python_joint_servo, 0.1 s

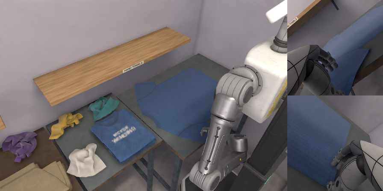R joints -32 46 -16 113 11 -33 33, 321 -458 31, 0 0 -100, 100 0 0, 39, tips 14 23 134, 25 79 136, 6 78 135, -11 79 131. L joints -11 30 -91 103 -70 -80 103, 184 52 36, 35 -1 -94, -94 4 -35, 57, tips 13 -14 134, 25 -88 135, 6 -87 136, -11 -88 131. Torso joints 896. Base. Camera -202 887 1139, 57 -47 -67, -63 -77 0
right.servo_j([-0.562, 0.807, -0.272, 1.965, 0.195, -0.577, 0.578])
right.gripper.move(0.039)
right.move_thumb(0.014, 0.023, 0.134)
right.move_index(0.025, 0.079, 0.136)
right.move_middle(0.006, 0.078, 0.135)
right.move_ring(-0.011, 0.079, 0.131)
left.servo_j([-0.199, 0.517, -1.584, 1.789, -1.230, -1.390, 1.803])
left.gripper.move(0.057)
left.move_thumb(0.013, -0.014, 0.134)
left.move_index(0.025, -0.088, 0.135)
left.move_middle(0.006, -0.087, 0.136)
left.move_ring(-0.011, -0.088, 0.131)
torso.move(0.896)
base.move(0.000, 0.000, 0.000)

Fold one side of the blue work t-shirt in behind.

right.servo_j([-0.562, 0.807, -0.273, 1.964, 0.195, -0.575, 0.577])
right.move_thumb(0.014, 0.022, 0.134)
right.move_middle(0.006, 0.079, 0.136)
left.servo_j([-0.108, 0.517, -1.693, 1.794, -1.165, -1.489, 1.840])
left.move_thumb(0.013, -0.015, 0.134)
left.move_index(0.025, -0.087, 0.135)
